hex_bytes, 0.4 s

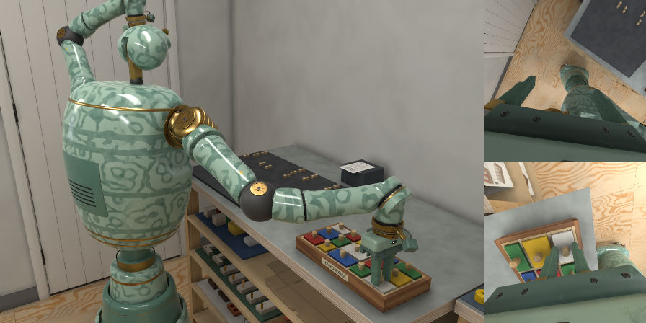R 324 618 880, -1 100 -2, -87 -1 -50, 26. L -364 195 1622, 6 100 7, 78 0 -63, 110. Base. Camera 680, 0 34 94, 100 1 0

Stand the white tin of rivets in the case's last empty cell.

7D47D86AB800800800C47800800800800800800000800800800
